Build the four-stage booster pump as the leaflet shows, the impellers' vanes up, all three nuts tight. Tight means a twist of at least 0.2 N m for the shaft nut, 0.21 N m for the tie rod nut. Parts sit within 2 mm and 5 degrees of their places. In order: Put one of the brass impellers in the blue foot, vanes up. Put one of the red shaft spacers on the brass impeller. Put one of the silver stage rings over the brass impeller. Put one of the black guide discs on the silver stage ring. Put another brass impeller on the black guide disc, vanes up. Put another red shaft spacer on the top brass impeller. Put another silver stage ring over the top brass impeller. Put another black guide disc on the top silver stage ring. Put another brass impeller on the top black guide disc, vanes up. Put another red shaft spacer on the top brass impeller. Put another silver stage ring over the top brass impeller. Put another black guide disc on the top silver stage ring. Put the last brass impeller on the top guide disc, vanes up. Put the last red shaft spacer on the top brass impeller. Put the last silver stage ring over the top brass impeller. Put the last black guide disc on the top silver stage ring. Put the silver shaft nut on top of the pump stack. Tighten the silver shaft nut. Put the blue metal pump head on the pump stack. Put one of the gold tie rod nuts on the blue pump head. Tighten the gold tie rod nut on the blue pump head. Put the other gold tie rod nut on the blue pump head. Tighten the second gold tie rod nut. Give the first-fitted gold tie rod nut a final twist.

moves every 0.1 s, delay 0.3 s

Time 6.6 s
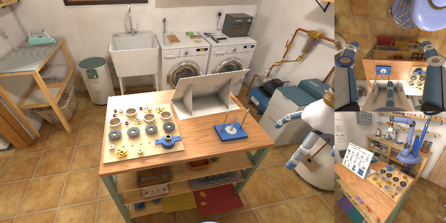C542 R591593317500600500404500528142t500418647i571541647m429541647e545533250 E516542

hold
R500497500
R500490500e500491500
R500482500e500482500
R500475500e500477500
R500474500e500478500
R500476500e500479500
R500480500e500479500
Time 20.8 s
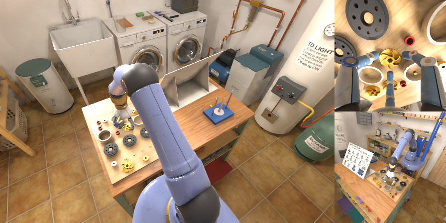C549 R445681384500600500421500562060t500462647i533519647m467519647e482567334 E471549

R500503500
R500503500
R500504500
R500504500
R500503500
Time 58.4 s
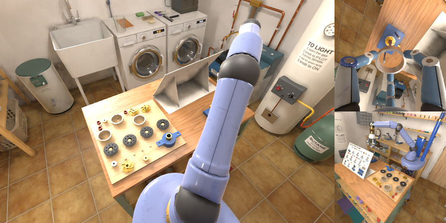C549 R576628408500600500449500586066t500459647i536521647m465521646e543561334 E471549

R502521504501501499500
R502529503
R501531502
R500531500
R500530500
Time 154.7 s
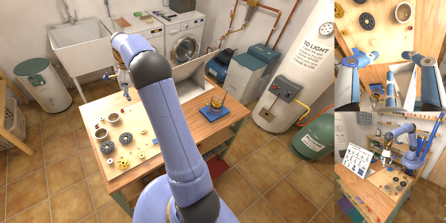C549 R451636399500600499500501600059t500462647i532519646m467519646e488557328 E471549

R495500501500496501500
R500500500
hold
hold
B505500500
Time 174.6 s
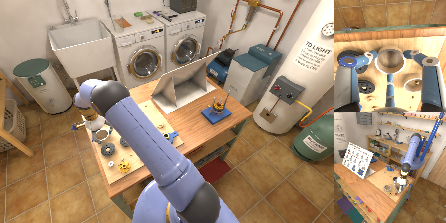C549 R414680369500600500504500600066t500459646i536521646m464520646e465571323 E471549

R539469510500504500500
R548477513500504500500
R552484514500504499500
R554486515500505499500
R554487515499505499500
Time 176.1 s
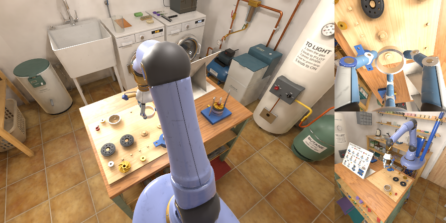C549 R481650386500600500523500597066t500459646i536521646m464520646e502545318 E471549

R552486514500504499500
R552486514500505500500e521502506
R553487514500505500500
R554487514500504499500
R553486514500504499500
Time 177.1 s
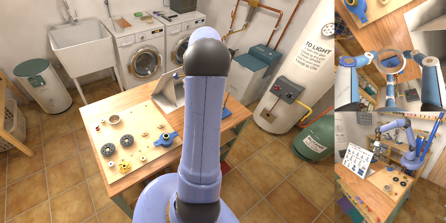C549 R537636400499600500540500592066t500459646i536520646m464520646e522548326 E471549

R553487513501505500500
R547489512501504500500i489494498m512495498
R537491510501503499500
R523494506
R510497502
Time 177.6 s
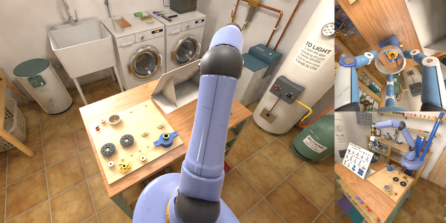C549 R564629407499600500547500588066t500459646i536520646m464520646e534557334 E471549

hold
R500499500
hold
hold
R501510500500501500500
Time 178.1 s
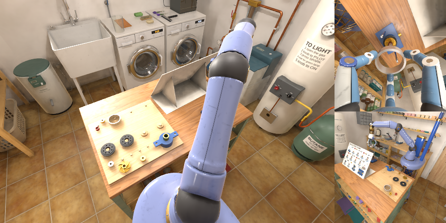C549 R573627409500600500549500587066t500460646i536521647m464521647e537560336 E471549

R502521500
R502529500
R501531500
R500532500
R500530500500500500500
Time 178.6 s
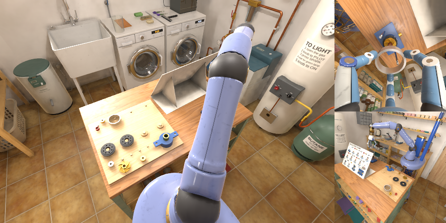C549 R573635409500600500549500587066t500460646i536521647m464521647e537562337 E471549

R500524500
R500517500
R500513500
R500512500
R500507499
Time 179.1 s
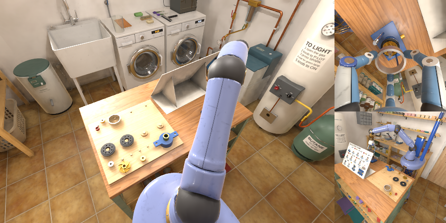C549 R573649409500600500549500587066t500460646i536521647m464521647e538565339 E471549

hold
R500499500i487494497m512494497
hold
R500501500
R499507499
R499515499
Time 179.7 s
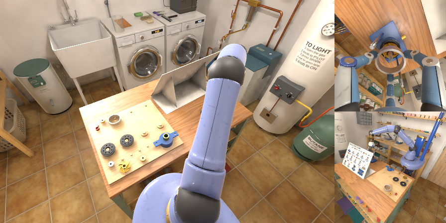C549 R573653409500600500549500587066t500460646i536521647m464521646e538566340 E471549

R499520499
R500520500
R500515500
R500510500
R500506500
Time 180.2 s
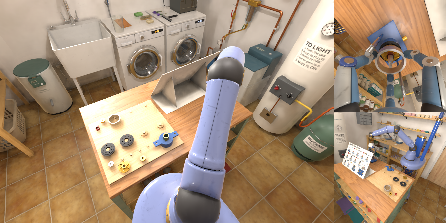C549 R573659409500600500549500587066t500460646i536521647m464521646e538568341 E471549

R500506500
R500507499
R500507499
R500504500
hold
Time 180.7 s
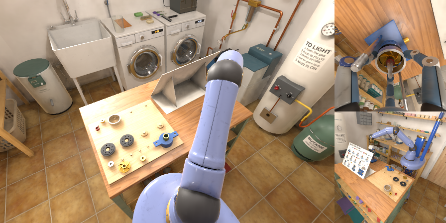C549 R573665409500600500549500587066t500460646i536521647m464521646e539570343 E471549

hold
R500500500t500506499i490496498m509495498
Rt500502500i497499500m503498500
Rt500499500i501500500m499500500
Rt500499500i501501500m499501500
Rt500498500i501501500m499501500
Rt500498500i502501500m498501500
Rt500497500i503501500m498502500
Ri502501500m498501500
Rt500498500
hold
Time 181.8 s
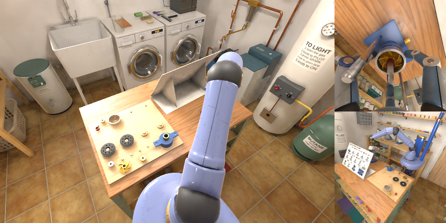C549 R573666409500600500549500587074t500456646i540522647m461523647e539570343 E471549

R500498500
R500486500
R500472499
R500458499
R500449499
R498445499
R493448497
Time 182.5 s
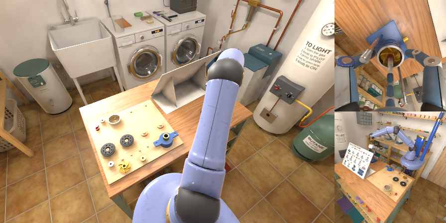C549 R573656409500600500549500587075t500454646i540523647m460523647e538566340 E471549

R478461492
R463476486
R452489482
R449497480
R448502480
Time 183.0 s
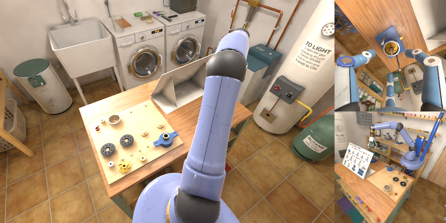C549 R565634406500600501549499587076t500454646i540523647m460523647e532555332 E471549

R448502480
R448502480
R448501479
R449501480
R449502480
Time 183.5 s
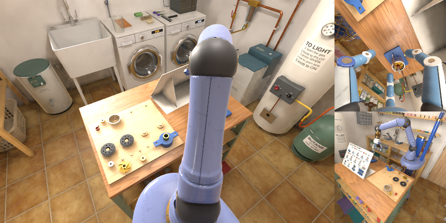C549 R538634396500600501549499587076t500454646i540523647m460523647e520544320 E471549

R448502480
R448501480
R448501480
R449502480
R449502480
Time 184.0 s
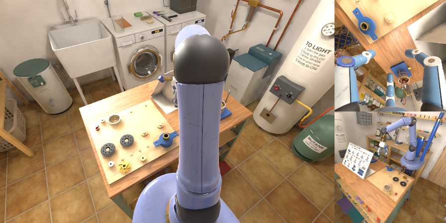C549 R511635385501600501549499587076t500454646i540523647m460523647e512539310 E471549

R449502480
R448502480
R448501480
R448501480
R449502479
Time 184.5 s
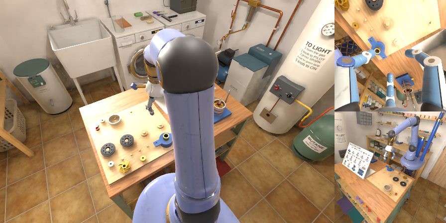C549 R483636375501600501549499587076t500454646i540523647m460523647e505537305 E471549

R449502479
R451502481
R459501484
R469501488
R484501493
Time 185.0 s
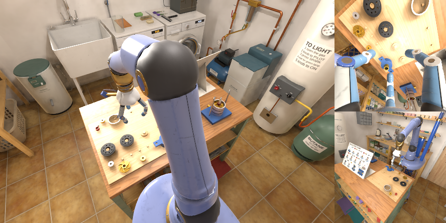C549 R457637365501600501549499587076t500454646i540523647m460523647e497538303 E471549

R494500498
R500499500
hold
R501500500499500500500
hold
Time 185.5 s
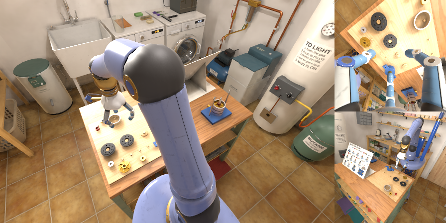C549 R448637361500600501549499587076t500454646i540523647m460523647e494539303 E471549

R500507501t500499500i501501500m499501500
R500519500
R500533501t500499500
R499545501
R499550501
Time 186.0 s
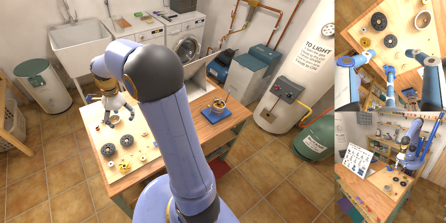C549 R448640361500600500549500587077t500454646i540523647m460523647e493540305 E471549

R500548501
R500543501
R500538500
R500533500
R500529500
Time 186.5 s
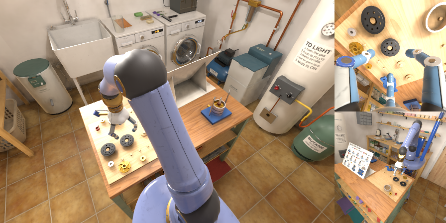C549 R448664362501600499549500587078t500453646i541524647m460523647e485548314 E471549

R500521500e496509511
hold
R501501500
hold
R500500500
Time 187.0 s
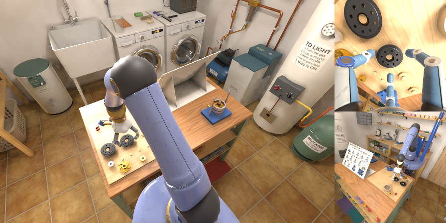C549 R448677362500600500549500587078t500453646i541524647m460523647e482554320 E471549

R500503499
R500509498
R500512498
R500511499
R501507500
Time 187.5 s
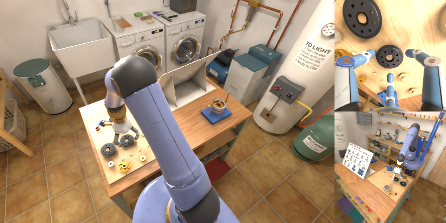C549 R448679361500600500549500587078t500453646i541524647m460523647e481554321 E471549

R501504500
R500501500
hold
hold
hold
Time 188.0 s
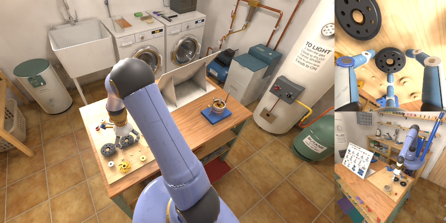C549 R448682361500600500549500587078t500453646i541524647m460523647e480556322 E471549

Rt500503500i498499500m502498500
Rt500505500i496497500m504497500
Rt500505500
Rt500505500i496497500m504498500
Rt500499500i499500500m505498500
Rt500501500i498499500m502499500
R500499500t500505499i493496499m506497499
R500494500t500510499i489493498m509495498
R500488500t500510498i487493497m511494497
R501479500i488493497
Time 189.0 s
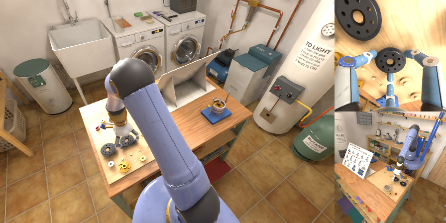C549 R448682361500600500549500587070t500457647i538522647m464521647e480556322 E471549

R502470500
R508459503
R515453506
R527456510
R537464514
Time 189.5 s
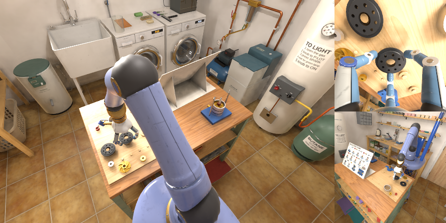C549 R449672361500600500549500587067t500459646i537521647m465520646e485549316 E471549

R545474518
R549482520
R551487520
R551488520
R551488520
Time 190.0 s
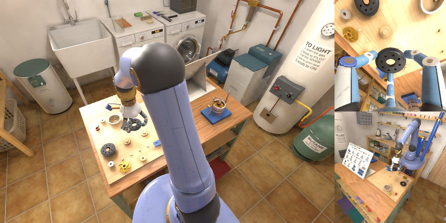C549 R466653368500600500549500587067t500459646i537521647m465520646e498541311 E471549

R551488521
R551488521
R551488520
R551488520
R551488520501500500500
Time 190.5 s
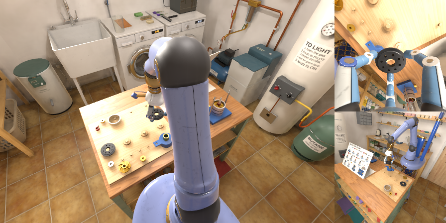C549 R493647379500600500549501587067t500459646i537521647m465520646e508540312 E471549

R551488520
R551488519
R551488520500500499500i489492497m510493498
R551488520
R551488520
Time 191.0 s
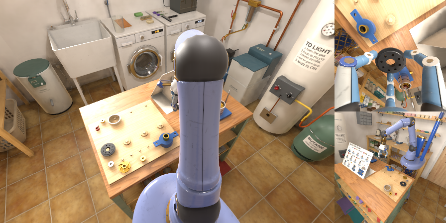C549 R519640389499600500549500587067t500459646i537521647m465520646e516542317 E471549

R551488520
R551488520
R550488519
R550488519
R549489519
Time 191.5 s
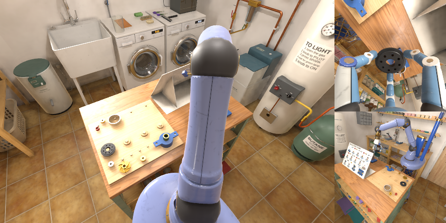C549 R546634399499600499549501587067t500459646i537520646m465520646e526549326 E471549

R541491516
R530493511
R516496506
hold
hold
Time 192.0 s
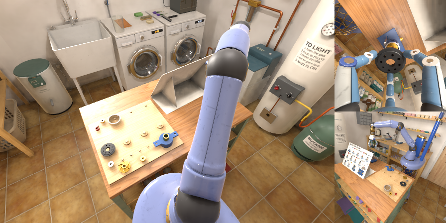C549 R570628408499600499549501587066t500459646i537520646m465520646e537560335 E471549

hold
hold
hold
R500511500
R501523501
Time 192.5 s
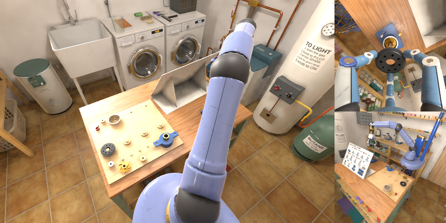C549 R573628409500600500549500587066t500459646i537520646m465520646e538561336 E471549

R501531501499500500500
R501533500
R500533500
R500531500
R500525500
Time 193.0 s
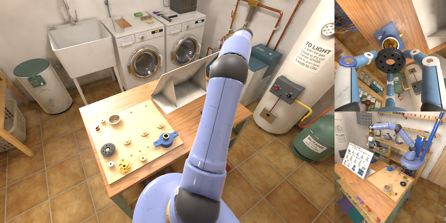C549 R573640409500600499549501587066t500459646i537520646m465520646e538563338 E471549

R500518500
R500515500
R500513500
R500508500
hold
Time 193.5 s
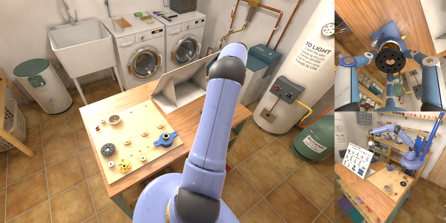C549 R573651409500600499549501587066t500459646i537520646m465520646e539566340 E471549

Ri489494498m509493498
hold
R499501500
R499510499
R499519499
R499521500
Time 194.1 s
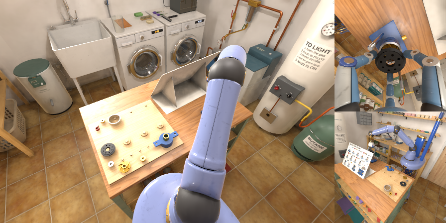C549 R573654409500600499549501587066t500459646i536521646m464519646e539567341 E471549

R500518500
R500513500
R500509500
R500505500
R500501500501500500500
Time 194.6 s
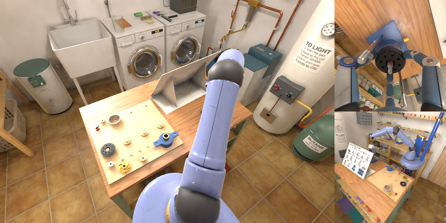C549 R573663409500600499549501587066t500459646i536521646m464519646e540570342 E471549

hold
hold
Rt500507499i492495499m508495499
Rt500502500i497498500m503498500
Rt500499500i501500500m499500500
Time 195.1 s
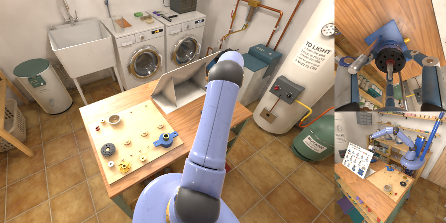C549 R573665409500600500549500587066t500459646i536521646m464519646e540570343 E471549

Rt500499500i501501500m499501500
Rt500498500i502501500m498501500
Rt500498500i502501500m498501500
Rt500497500i502501500m498501500
Rm498502500
R500498500
R500487500
R500472499m500501500
R500457499
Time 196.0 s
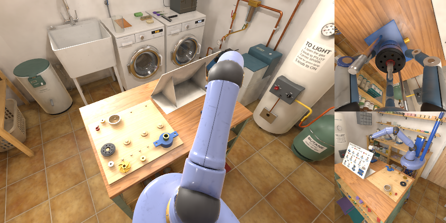C549 R573665409500600500549500587075t500454647i539523647m460522647e540570342 E471549

R499449499
R497446498
R492448494499499500500
R478464485499496500500
R464481476499492500500
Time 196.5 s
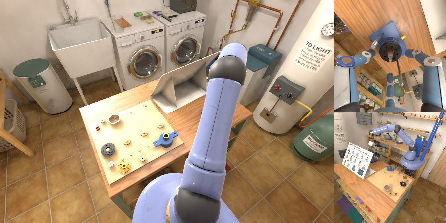C549 R573646409500600500549500587076t500454647i540523647m460523647e538562337 E471549

R456493470499490500500
R454499469499490500500
R454502469499490501500
R453502469499490501500
R453502468499491500500
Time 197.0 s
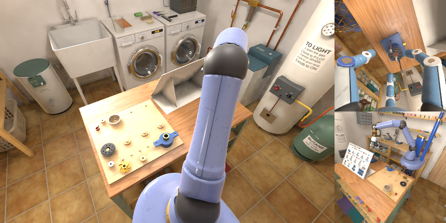C549 R557633399501600500539500592076t500454647i540523647m460523647e528547324 E471549

R453502469500491500500
R453502469499490501500
R454501469499490501500
R454501469499491500500
R454502469499491500500
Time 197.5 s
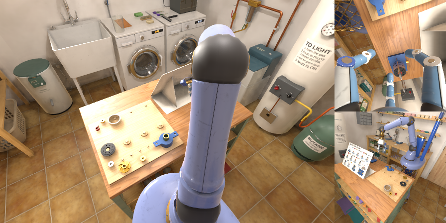C549 R533634383501600501522499597076t500454647i540523647m460523647e519537307 E471549

R454502469499490501500
R454501469499490501500
R454501469500490500500
R453502469500491500500
R453502469499491501500
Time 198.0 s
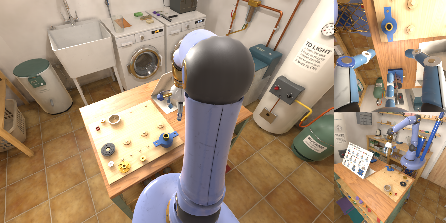C549 R509635366500600500505500600076t500454647i540523647m460523647e515533294 E471549

R454502469499490501500
R454501469499490501500
R454501469499491501500
R454502469499491501500
R454502469499490501500
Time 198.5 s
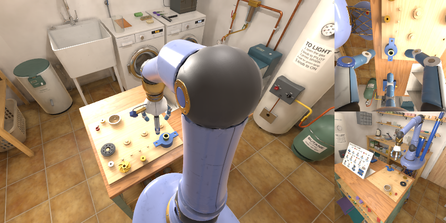C549 R484636350501600501487499599076t500454647i540523647m460523647e513532285 E471549

R454501469500490501500
R455501470500491501500
R462501475499492501500
R472501482499494501500
R485500491
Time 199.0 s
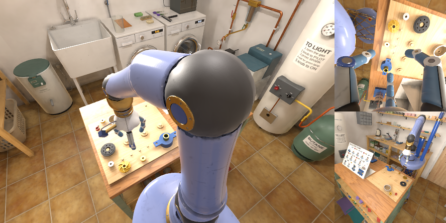C549 R460637334501600501470499595076t500454647i540523647m460523647e509532285 E471549

R495500497
hold
hold
hold
R500514500t500503500i497499500m503499500
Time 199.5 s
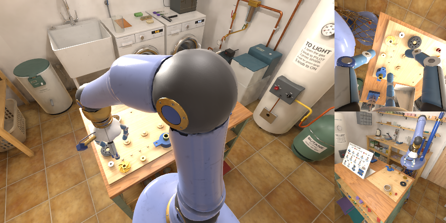C549 R450637327500600500464500593076t500454647i540523647m460523647e507532286 E471549

R500529501t500505500i496498500m504498500
R499542502t500505500i496497500m504497500
R499549502500501500500t500505500i496497500m504497500e481511532
R499551501t500502499m503498499e479514533
R499548501501501500500t500506499i492496498m508496498e478515530
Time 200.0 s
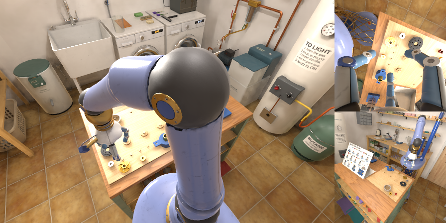C549 R450643328500600500464500593071t500456647i538522647m462522647e504533289 E471549

R500542500t500501500i498499500m501499500
R500537500t500504500i495497499m505498500
R500532500t500499501i502501501m498501501
R500527500
R500516500
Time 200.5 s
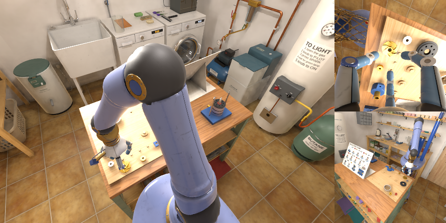C549 R450670328501600500465500594057t500463646i531518646m469518646e491542307 E471549

Rt500499500
R501500500
hold
R500501500
R500505499
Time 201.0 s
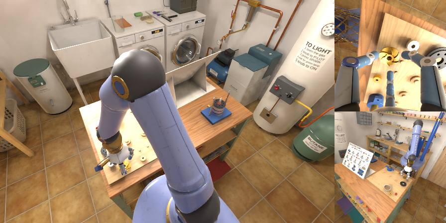C549 R450679328500600500465500594059t500462647i532519647m467519647e486545310 E471549

R501509498
R501510498
R501509499
hold
hold
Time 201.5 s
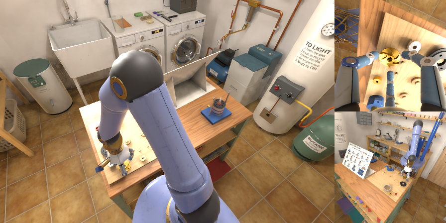C549 R450681328500600500465500594059t500462647i533519647m467519647e484547311 E471549

R500500500
hold
Rt500503500i497499500m502499500
Rt500505500i495498500m504498500
R499500500t500505500m504498500
Rt500505500i499500500m504498500
Rt500502499i498499499m501499499
